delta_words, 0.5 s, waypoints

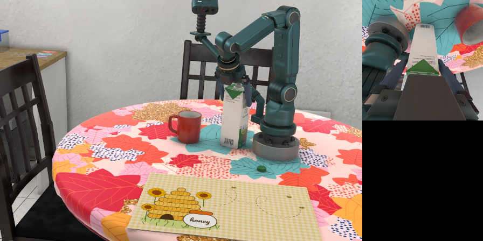R 199 428 1435, 26 87 42, -85 0 53, 80. Camera 586, 2 33 94, 100 -5 0

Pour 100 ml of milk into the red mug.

R right 8 down 20 away 12 ccw 1
